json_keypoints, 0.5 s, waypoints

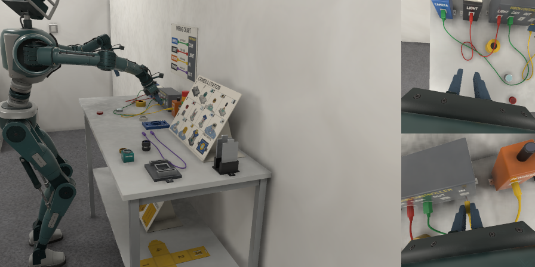R 669 -110 55, 53 1 -85, 1 -100 -1, 12. L 487 165 174, 34 -7 -94, -18 -98 1, 26. Base. Camera 67 -2061 572, 38 87 -32, 92 -39 4
{"right": {"points": [606.1, -111.5, 157.3, 669.1, -94.3, 55.5, 669.4, -125.9, 55.2]}, "left": {"points": [445.9, 173.3, 286.5, 483.0, 142.8, 174.2, 491.1, 187.6, 173.9]}, "base": [0.0, 0.0, 0.000]}

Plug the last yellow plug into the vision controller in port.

{"right": {"points": [611.5, -109.5, 157.9, 674.7, -98.2, 56.0, 674.8, -118.2, 55.8]}, "base": [0.2, 0.0, 0.000]}
